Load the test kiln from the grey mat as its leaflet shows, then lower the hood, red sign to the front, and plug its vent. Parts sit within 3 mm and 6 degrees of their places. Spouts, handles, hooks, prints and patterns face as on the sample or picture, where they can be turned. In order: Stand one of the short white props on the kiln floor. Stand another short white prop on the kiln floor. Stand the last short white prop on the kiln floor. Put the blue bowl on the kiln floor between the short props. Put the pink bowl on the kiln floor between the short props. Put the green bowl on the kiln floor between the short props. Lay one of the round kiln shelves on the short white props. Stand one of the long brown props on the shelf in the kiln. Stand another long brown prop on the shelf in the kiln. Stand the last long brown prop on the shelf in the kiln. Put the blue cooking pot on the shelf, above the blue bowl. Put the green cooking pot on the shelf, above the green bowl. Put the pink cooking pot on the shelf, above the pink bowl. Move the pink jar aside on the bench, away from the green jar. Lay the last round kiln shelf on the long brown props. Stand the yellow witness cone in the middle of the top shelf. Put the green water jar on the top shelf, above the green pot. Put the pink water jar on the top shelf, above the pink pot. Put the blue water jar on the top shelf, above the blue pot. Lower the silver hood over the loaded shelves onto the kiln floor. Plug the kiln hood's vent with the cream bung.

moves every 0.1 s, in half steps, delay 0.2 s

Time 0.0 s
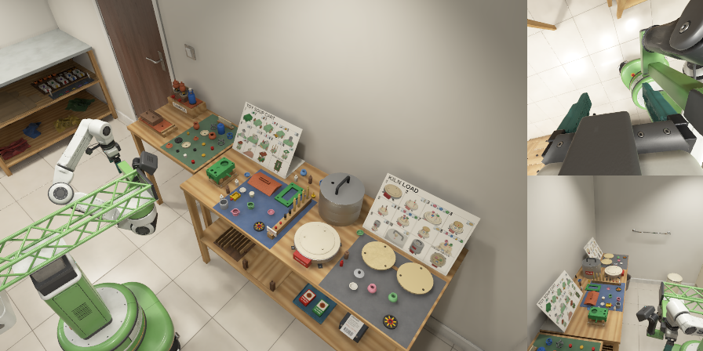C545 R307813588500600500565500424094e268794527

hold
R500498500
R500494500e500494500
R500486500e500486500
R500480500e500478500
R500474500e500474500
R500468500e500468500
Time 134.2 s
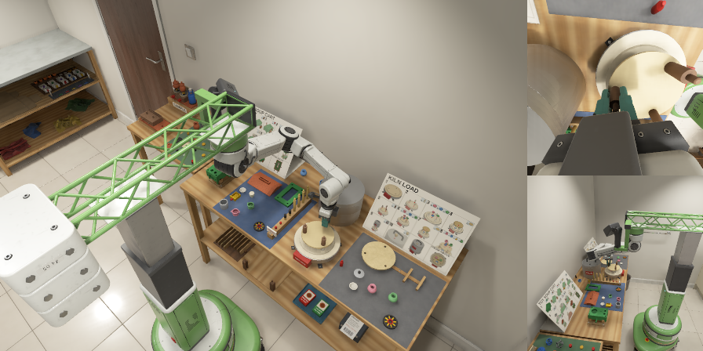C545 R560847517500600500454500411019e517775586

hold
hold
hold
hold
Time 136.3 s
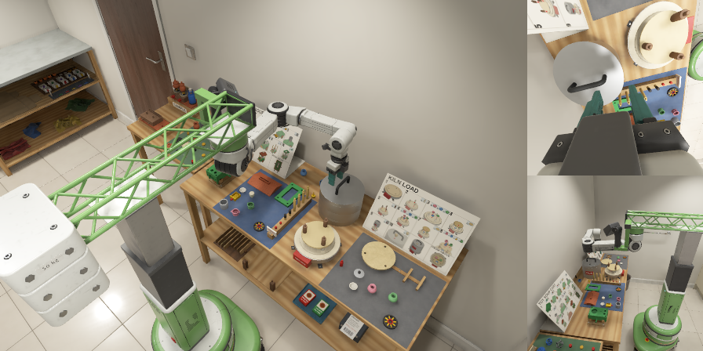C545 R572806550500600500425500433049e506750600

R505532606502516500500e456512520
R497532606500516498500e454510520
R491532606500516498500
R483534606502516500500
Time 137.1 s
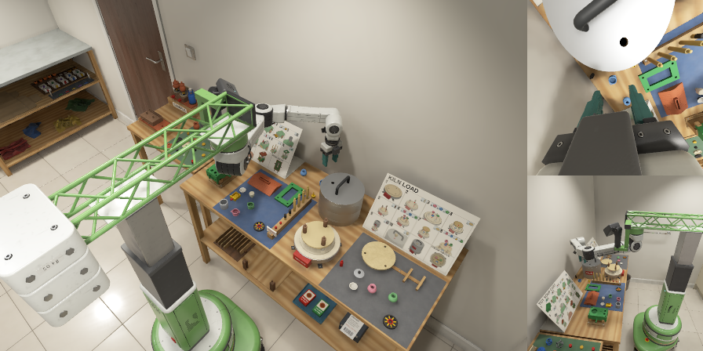C545 R570823595500600499411500454049e489758607

R490598544502518498500e494540494
R494606524502518500500
R498608508500516500500
R502602500500516500500
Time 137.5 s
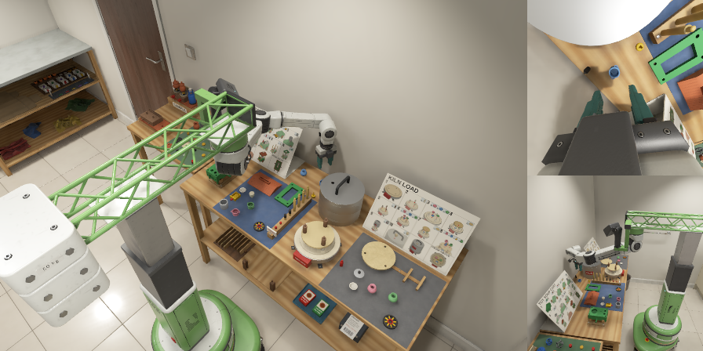C545 R568843606500600500406500466049e487767605

R502592500502514500500
R500568500502508498500
R500546500e506518490
R500522500
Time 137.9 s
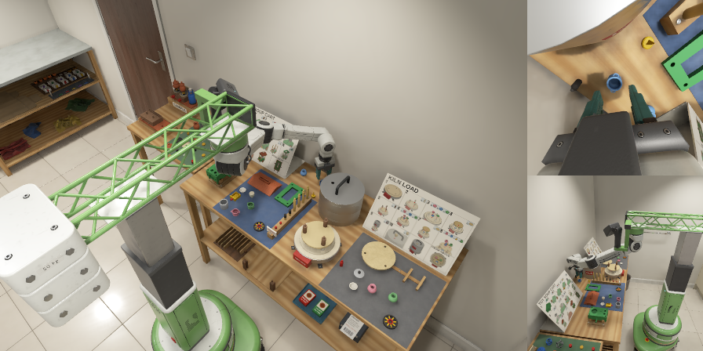C545 R568863606500600500403500475049e490778600

R500506498500500500500
hold
hold
hold
R502514502500502500500
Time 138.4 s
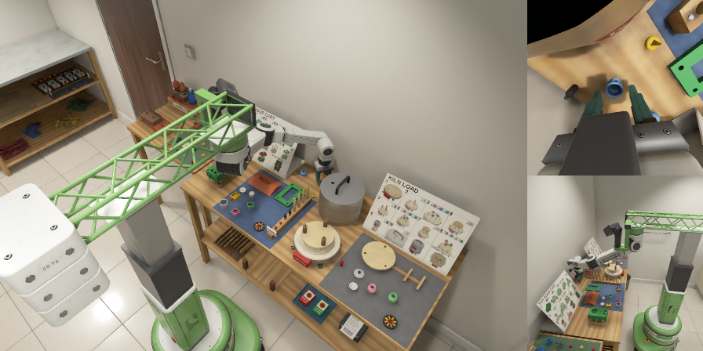C545 R568866606500600500403500476049e490779600

R502530502
R502538498
R500534498
R500520500
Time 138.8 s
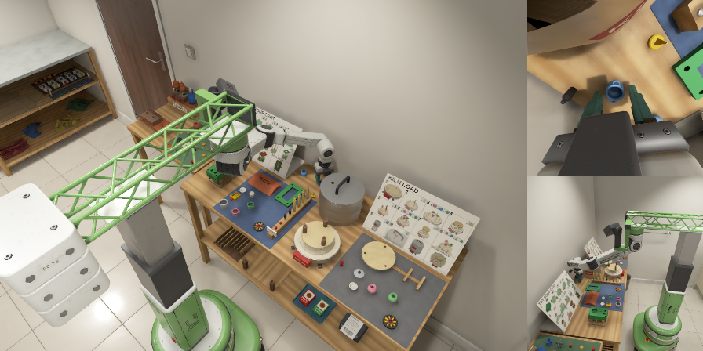C545 R568872606500600500403500476049e492782598

R500506500
hold
R500498500500500500481
hold
hold
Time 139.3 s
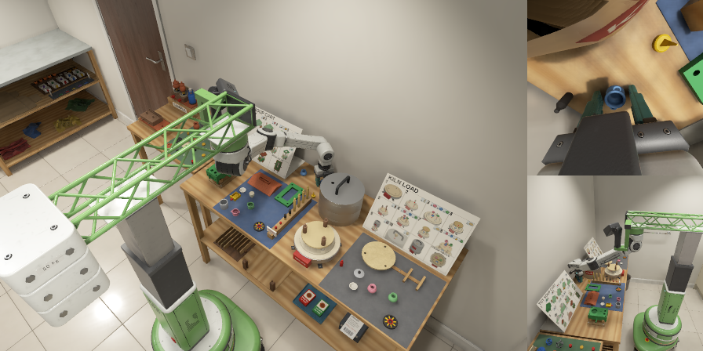C545 R569874606500600500403500476049e493784597

R500500500
hold
hold
hold
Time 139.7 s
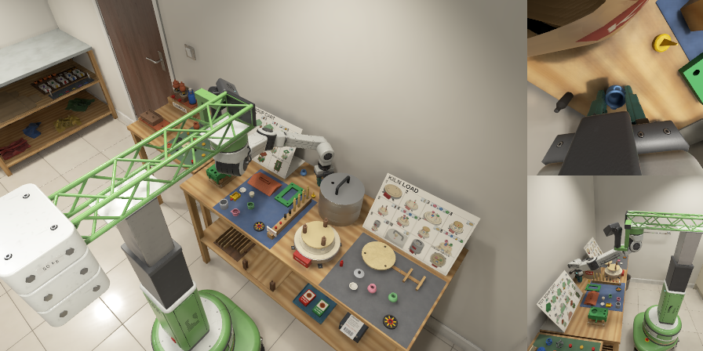C545 R569874606500600500403500476034e493784597

R500500500500500500495
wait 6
R500478500
R500454500500496500500
R500426500500490500500
R500406498500486502500e488448526
R500394500500484502500e488440526
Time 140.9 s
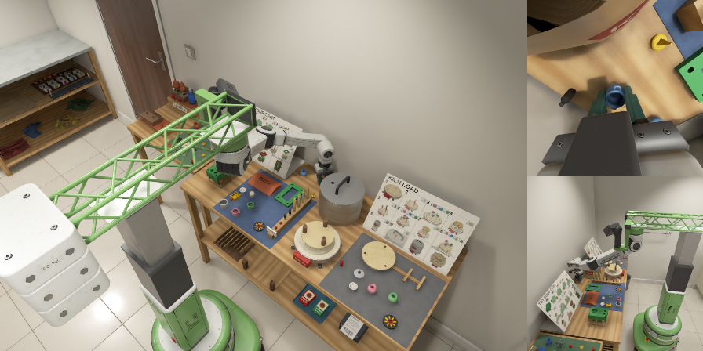C545 R568868606501600500403501474034e490779600

R500392498500484500500e488442524
R498392494498484500500e488448520
R494394488498482502500e484446518
R484402468500478500500
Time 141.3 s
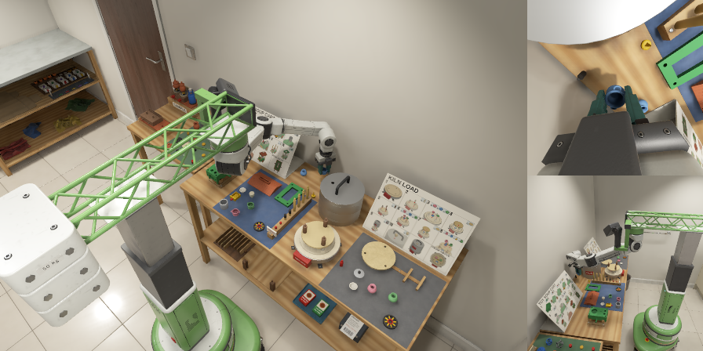C545 R568842606500600500408500462034e487767605

R473418446500478500500
R463444428500478500500
R457470414498478502500e474488508
R453490404498480502500e480500504
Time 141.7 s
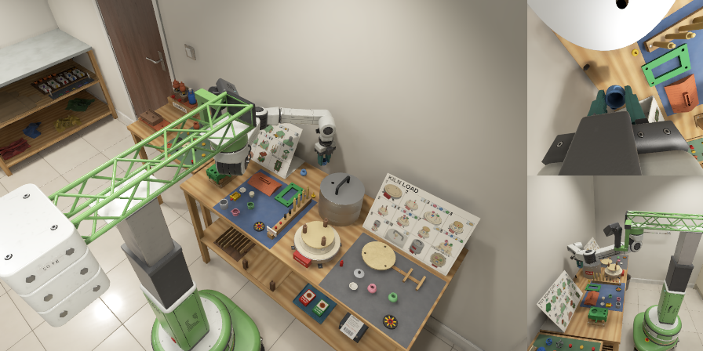C545 R564825597501600501414501449034e481759608

R451502402500482502500e484508502
R453508400500484500500e490514500
R457510398498484500500e502518496
R463510398498482502500e518522492
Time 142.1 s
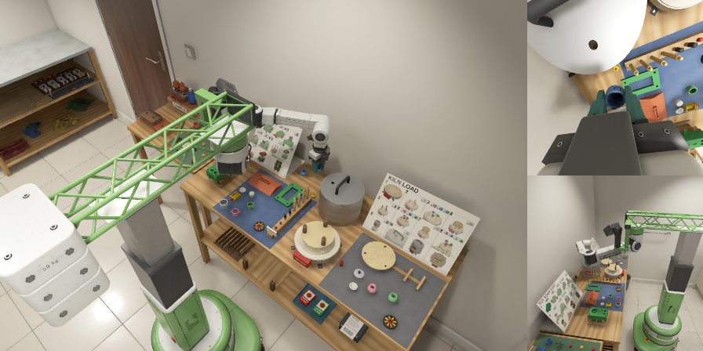C545 R554823577500600501423501437034e478760609

R469508396498482502500e532522488
R475508394500484500500e544524484
R479508394500484500500e556526479
R485508392500482500500e568530473
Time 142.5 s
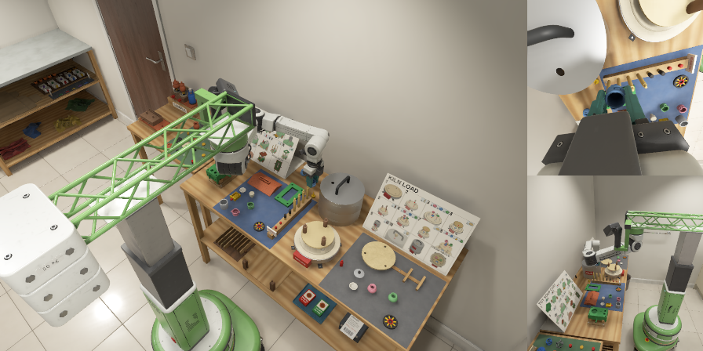C545 R546825555500600500431500427034e484764607

R491508392498482500500e576532463
R497508392498482500500e582532455
R501508392500484500500e589532445
R501512390500484500500e591534435
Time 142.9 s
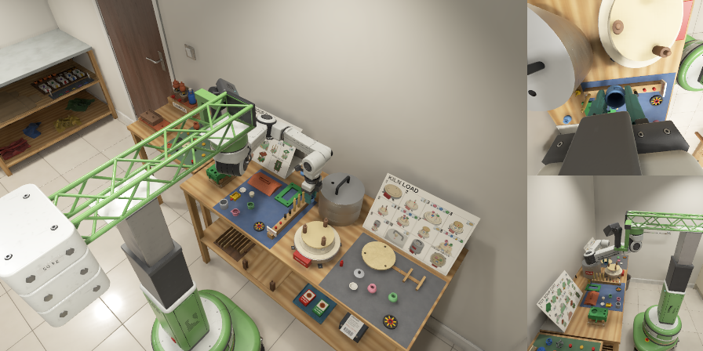C545 R543827531500600500441500419034e500771599

R501518394500484500500e583534431
R501530402498482500500e567540431
R503544416498482500500
R501554446500484500500
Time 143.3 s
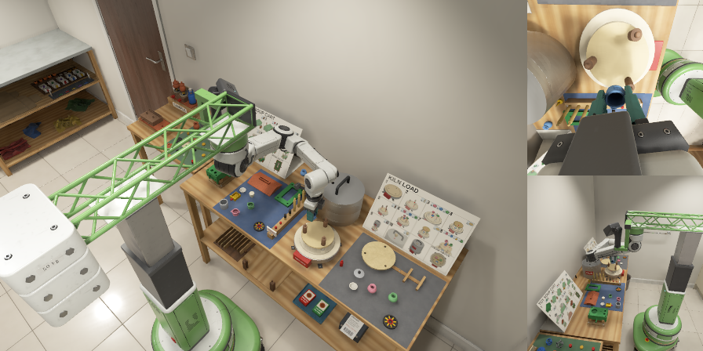C545 R543831508500600500451500413034e518779584

R500556474500486500500
R500548492
R500538498
R500520502
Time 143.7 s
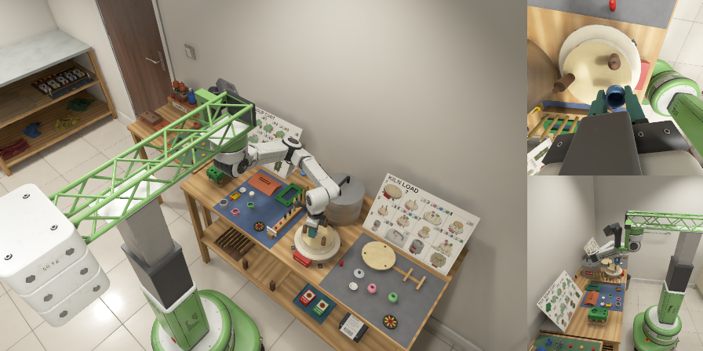C545 R543844498499600500462500408034e520787577

R500506500
hold
hold
hold
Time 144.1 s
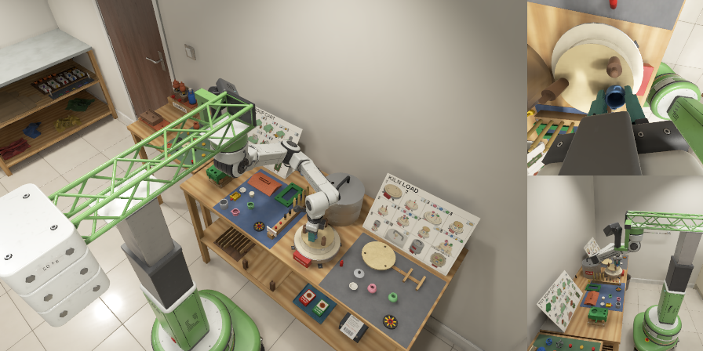C545 R543846498500600500462500408034e519788577

R500506500500498500500
R500514500
R500514500
R498512500500500500510
hold
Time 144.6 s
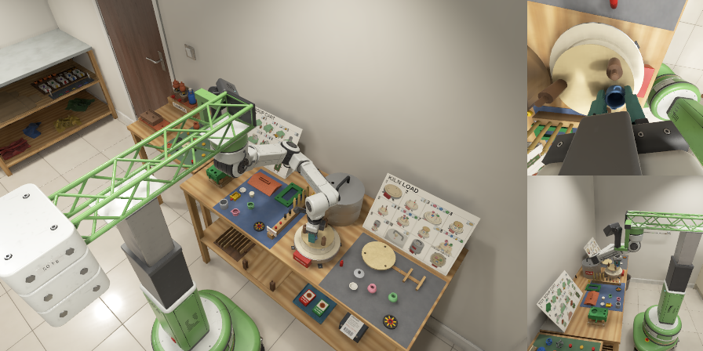C545 R543849498500600500463500407034e518789577

hold
hold
hold
hold
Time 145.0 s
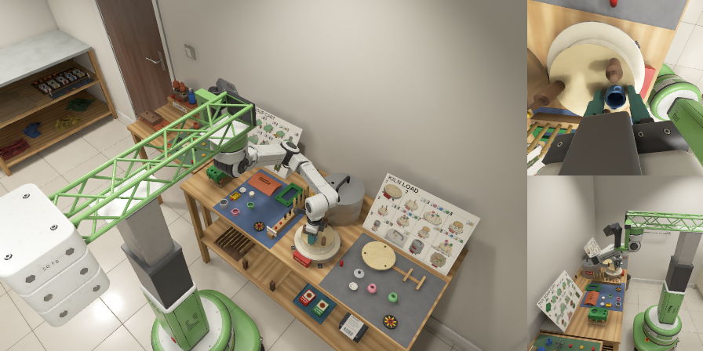C545 R543849498500600500463500407044e518790577

R500478500
R500454500e514476504
R498426504e520462508
R496410512e516456514
R492412534
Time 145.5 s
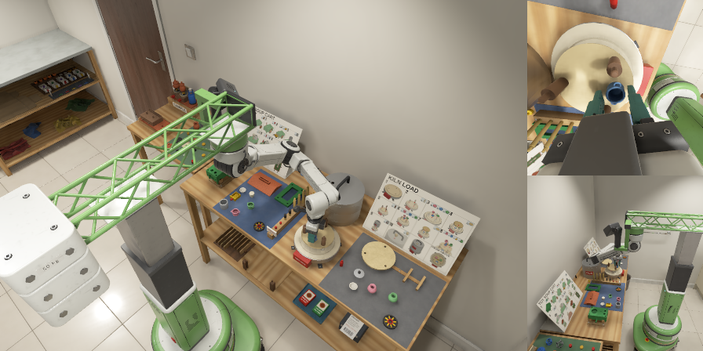C545 R543843498500600500463500407044e520785578

R485428558e477440552
R477458582e449434574
R471486598e417452579
R465508604
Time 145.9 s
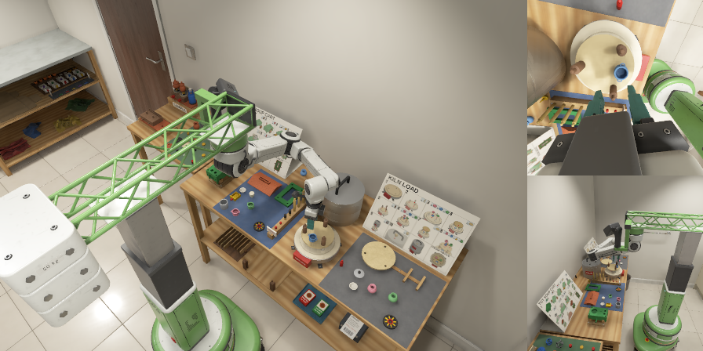C545 R541826508500600500463500407044e515773589

R461518602
R453522596
R443524591
R433524583e368482535
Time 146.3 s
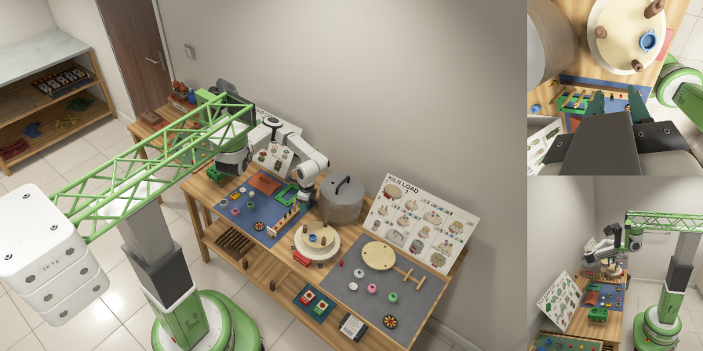C545 R533828530500600500463500407044e490770603

R425524577e366476525
R417524569e362476513
R413524565
R415530559e358490485
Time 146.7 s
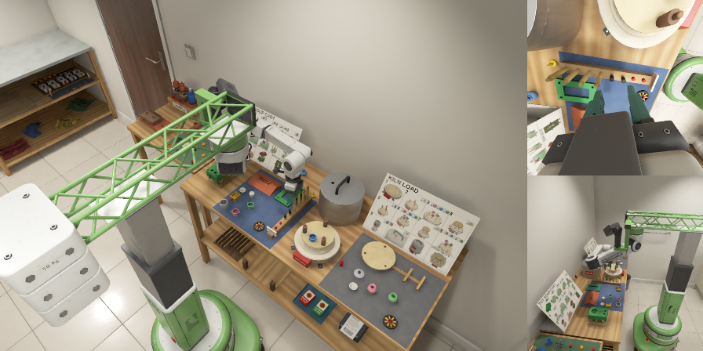C545 R518833547500600500463500407044e460766609

R426538551e374496477
R448540533e418502477
R472536520
R490522508
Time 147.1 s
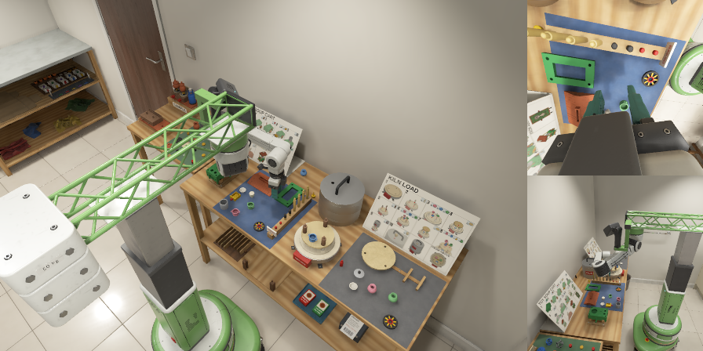C545 R501840559500600500463500407044e434764605

hold
hold
hold
B499498500
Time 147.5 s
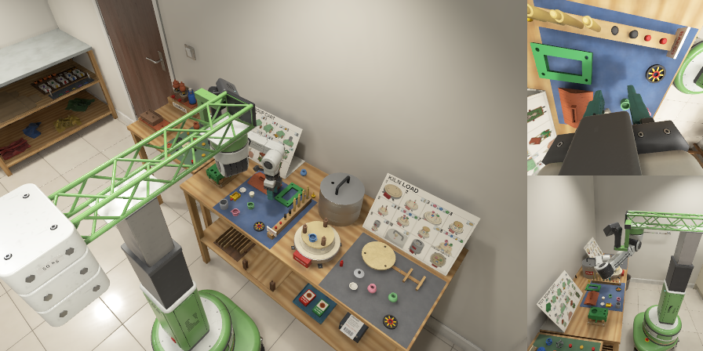C545 R499844561500600500463500407044e432765605

B495492500
B490484500
B486477500
B482470500
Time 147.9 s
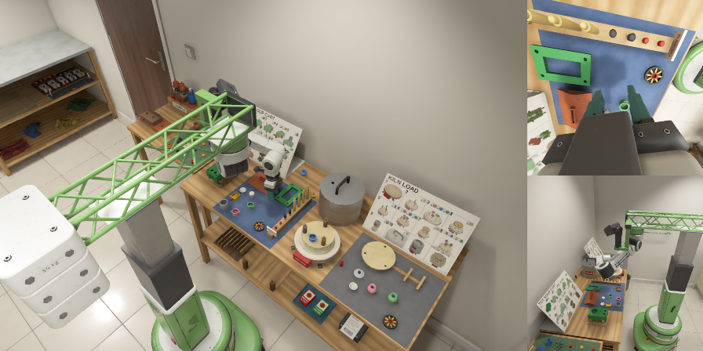C545 R500844557500600500463500407044e433765600

B478464500
B475460500
B474458500
B474457500
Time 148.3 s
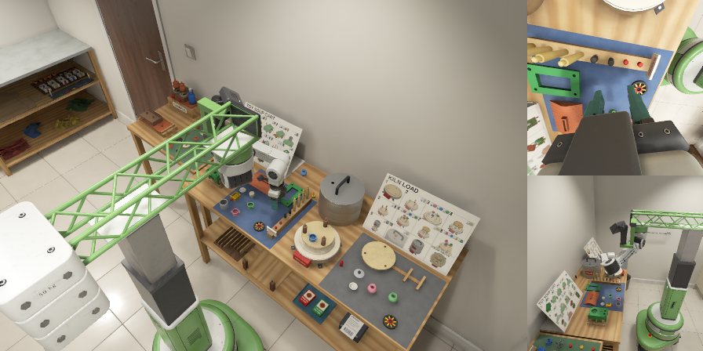C545 R506844540500600500463500407044e438765583

B474458500
B476460500
B478464500
B481470500
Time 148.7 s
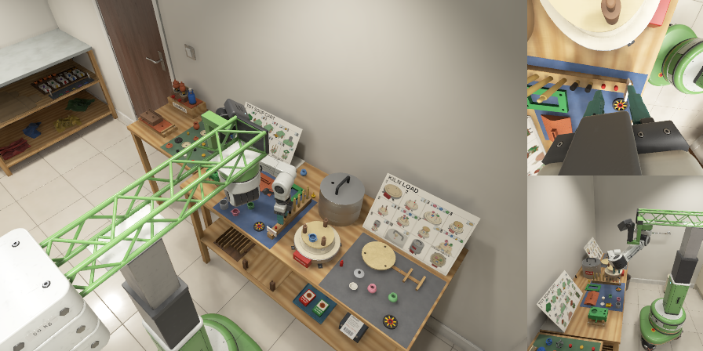C545 R512844519500600500463500407044e445765562

B485476500
B490483500
B495491500
hold
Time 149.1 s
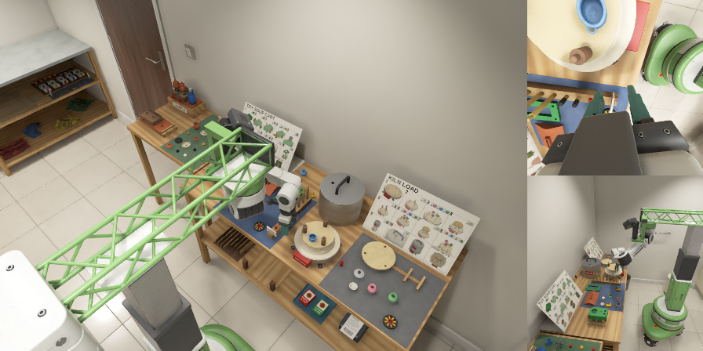C545 R515844506499600500463500407044e448765550

hold
hold
hold
R500494500500494500500
R500488500500486500504
